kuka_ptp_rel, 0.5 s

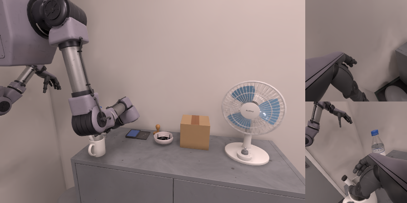R joints -11 12 102 74 -91 -21, 271 -122 128, -59 57 -57, 70 71 -1, 36, tips 15 22 124, 23 72 126, 5 73 125, -11 40 66, -27 38 59. L joints 5 10 130 9 -98 7, 450 300 317, 0 0 -100, -100 0 0, 96, tips 15 12 123, 26 -105 124, 5 -106 125, -16 -106 122, -40 -102 103. Torso joints 722. Base. Camera -470 -644 516, 93 25 -25, 26 -97 -2

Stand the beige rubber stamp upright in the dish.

R: PTP_REL {A1 1.63, A2 4.82, A3 4.41, A4 4.90, A5 -0.64, A6 6.01}
R: GRIP(42.7)
R: SET_thumb({thumb_x -0.2, thumb_y -3.1, thumb_z 0.0})
R: SET_index({index_x 0.0, index_y 2.5, index_z 0.0})
R: SET_middle({middle_x 0.0, middle_y 2.4, middle_z 0.1})
